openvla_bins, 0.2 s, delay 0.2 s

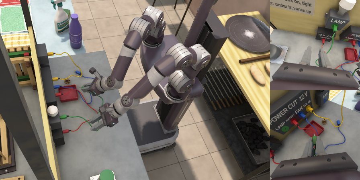R -263 -9 1419, -75 13 65, 36 -74 57, 13. L -191 160 1228, -77 51 39, -30 -82 49, 27. Base. Camera 1324, 14 -55 -82

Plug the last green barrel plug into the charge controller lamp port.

106 146 119 135 103 94 1 128 128 128 128 128 128 74 128 128 128
